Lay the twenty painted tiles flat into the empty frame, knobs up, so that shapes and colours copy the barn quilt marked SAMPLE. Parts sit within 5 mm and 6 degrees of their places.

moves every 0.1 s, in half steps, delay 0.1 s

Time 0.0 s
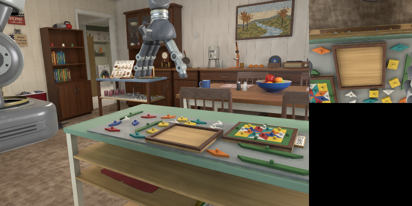C511 R505513461500600500425500566152t500408676i530590678m500590678r470590678e434406403

hold
Ri500503499r500503499
Ri500513494r500513494
Ri500520490r500520490
Ri500528483r500528483
Ri500522485r500522485
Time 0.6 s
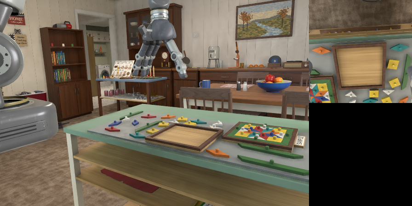C511 R505513461500600500425500566152t500408676i530610669m500590678r470610669e434406403

Ri500512490r500512490
Ri500506494r500506494
Ri500504496r500504496
Rt500501500i500505495m500499500r500505495
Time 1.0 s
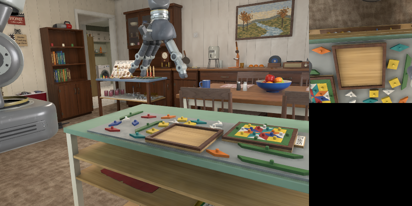C511 R505513461500600500425500566152t500407676i530619662m500590678r470619662e434406403

R493502509t500509500m500491500
R484504525t500512500m500488500
R471508545500498500500t500511500m500489500
R460514565t500509499m500490499
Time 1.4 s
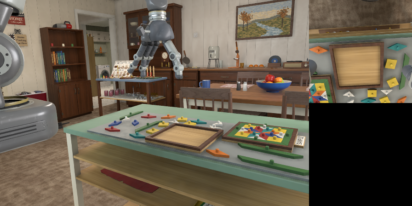C511 R502514466500600500425500566137t500418676i530619662m500578679r470619662e434406405

R450522581502498502500t500508499m500489499
R445528588502498502500t500507499m500489499
R441530589t500506500m500488500
R442532591502498502500t500507500m500487500
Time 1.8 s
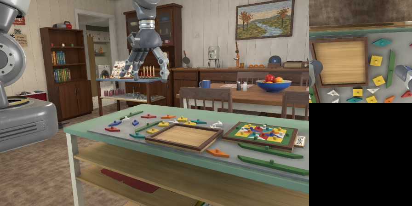C511 R490520485499600500424499565115t500427676i530619662m500565678r470619662e436409413

R442532591502496502500t500508500m500487500
R442536591t500509500m500488500
R444538590502498502500t500509500m500488497
R442538591t500509500m500488492
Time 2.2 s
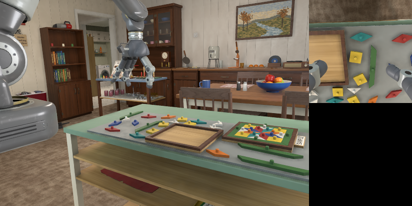C511 R477528506498600501423498564091t500435676i530619662m500550677r470619662e439415426

R444540590504498501500t500509500m500487487
R444540590504496501500t500510500m500487486
R444542590t500510500m500489490
R442544591t500510499m500490495
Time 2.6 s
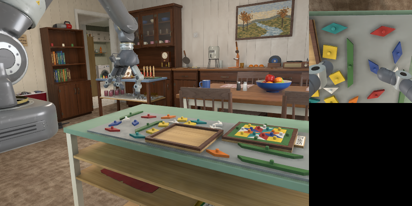C511 R465537526497600501422497563064t500445676i530619662m500533662r470619662e439424440

R442544591504498501500t500512492m500491498
R444544590504496501500t500512487
R446546590t500512484m500495500
R444548590t500511488m500495500
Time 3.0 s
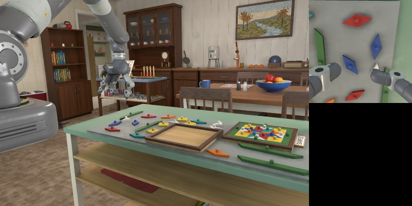C511 R452547546496600502421496561040t500461665i530619662m500524660r470619662e437438456

R447544586504498501500t500509493m500495500
R453538574504496501500t500507498m500497500
R465530558t500506500
R476522540t500505501
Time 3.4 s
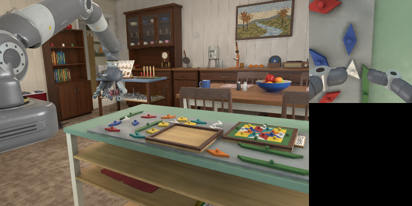C511 R441556563495600503420495560027t500470657i530619662m500520660r470619662e432455468

R489510522t500506501
R497502507t500505500
R502500500t500505500
Rt500501499i500505496m500496499r500505496
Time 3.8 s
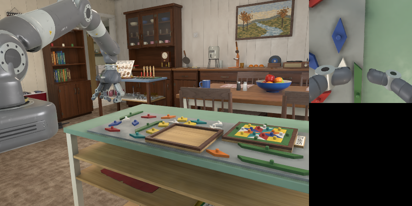C511 R440557566495600503420494560021t500476658i530619662m500520660r470619662e431458470

Rt500502500i500505495m500499500r500505495
Rt500501499i500504496m500497499r500504496
Rt500502500i500505496m500502500r500505496 B501500500
Rt500501500 B510500501
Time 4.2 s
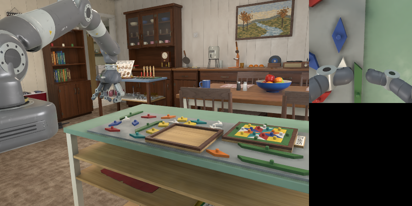C511 R440557566495600504420494560017t500477658i530620661m500518660r470620661e431458470

Ri500505496r500505496 B524500502
Ri500504496r500504496 B538500503
Ri500502498r500502498 B548500504
B554500505
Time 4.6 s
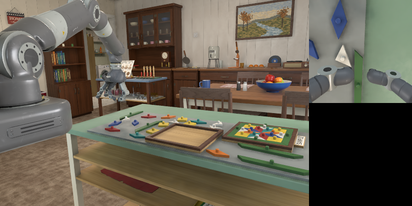C511 R449557577495600504420494559019t500478658i530624657m500520660r470624657e440458481

B554500506
B549500505
B539500504
B525500503
